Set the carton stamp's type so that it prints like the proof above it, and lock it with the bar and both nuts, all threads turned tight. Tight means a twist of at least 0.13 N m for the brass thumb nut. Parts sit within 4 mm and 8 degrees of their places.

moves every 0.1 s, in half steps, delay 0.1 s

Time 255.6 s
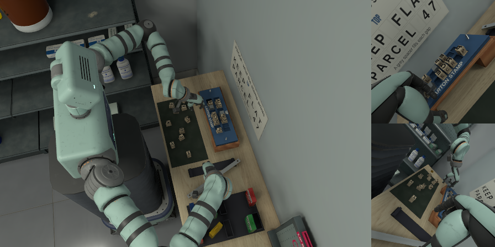C563 R509786341500600500484500599060t513489603i513588604m505536563e474728260 L495806429501600500401501485015t513480604i513441605m505464562e442743494

L409546535500506502500e435520537
L425540529500506500500e444516527
L448524520
L468512513
L484504506
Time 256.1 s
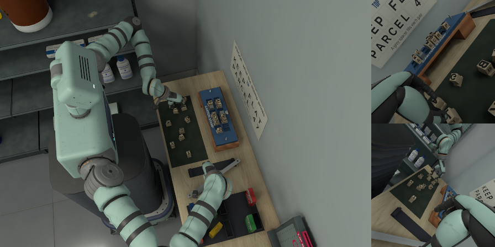C563 R509786341500600500484500599060t513489603i513588604m505536563e474728260 L475816437501600500401501489015t513480604i513441605m505464562e428747501

hold
hold
hold
hold
hold
L500500500
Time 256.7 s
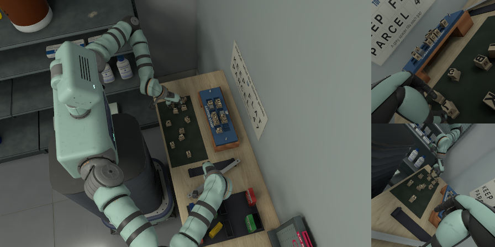C563 R509786341500600500484500599060t513489603i513588604m505536563e474728260 L474817437501600500401501489015t513480604i513441605m505464562e428747501

L500506500
L499516498
L499522498500502500500
L498524500
L498524501t500498500i500502500
